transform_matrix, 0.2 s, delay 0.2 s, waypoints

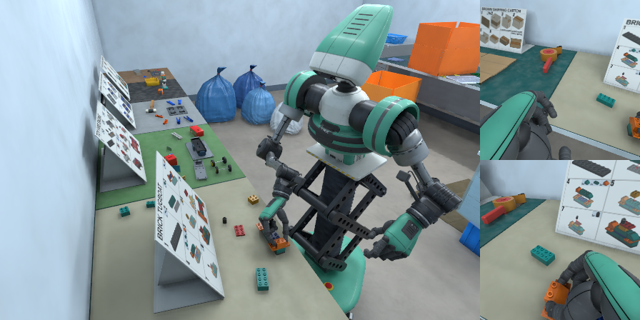R 483 180 48, 8 62 -78, 99 -15 -1, 14, tips 18 26 124, 15 65 125, 7 45 63, -10 43 56, -22 42 51. L 372 396 155, 27 -54 -80, -90 -43 -1, 30, tips 16 -16 107, 16 -78 107, 6 -43 74, -10 -40 66, -22 -39 59. Base. Camera 955 680 754, -46 -72 -51, -84 54 0
right matrix: 0.122 0.989 0.080 0.483 0.774 -0.145 0.616 0.180 0.621 -0.013 -0.784 0.048; gripper: 0.014; thumb: 0.018 0.026 0.124; index: 0.015 0.065 0.125; middle: 0.007 0.045 0.063; ring: -0.010 0.043 0.056; little: -0.022 0.042 0.051
left matrix: 0.338 -0.903 0.265 0.372 -0.724 -0.430 -0.540 0.396 0.601 -0.010 -0.799 0.155; gripper: 0.030; thumb: 0.016 -0.016 0.107; index: 0.016 -0.078 0.107; middle: 0.006 -0.043 0.074; ring: -0.010 -0.040 0.066; little: -0.022 -0.039 0.059
base: 0.000 0.000 0.000

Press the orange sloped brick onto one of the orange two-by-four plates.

right matrix: 0.112 0.988 0.105 0.484 0.775 -0.153 0.613 0.182 0.622 0.012 -0.783 0.046; gripper: 0.000; thumb: 0.019 0.057 0.113; index: 0.021 0.035 0.112; middle: 0.007 0.044 0.063; ring: -0.010 0.043 0.055; little: -0.021 0.041 0.052
left matrix: 0.330 -0.908 0.256 0.374 -0.731 -0.418 -0.540 0.398 0.597 -0.009 -0.802 0.154; middle: 0.006 -0.044 0.073; ring: -0.010 -0.039 0.065; little: -0.021 -0.039 0.058
